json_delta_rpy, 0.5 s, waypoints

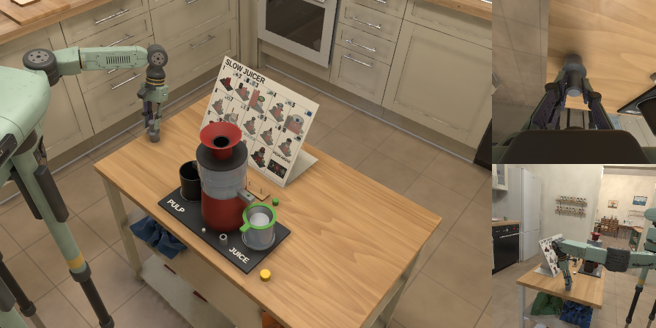R 678 -172 77, -33 10 -94, -29 -96 0, 25. Base. Camera -506 -743 1100, 71 14 -70, 18 -98 -1

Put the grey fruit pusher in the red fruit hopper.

{"arm": {"position": {"x": -94.8, "y": -98.3, "z": 144.8}, "rotation": {"roll": 0.2, "pitch": 0.1, "yaw": 23.3}, "grip": 0.16}, "base": {"forward": -0.1, "left": -0.2, "turn_left": 0.0}}
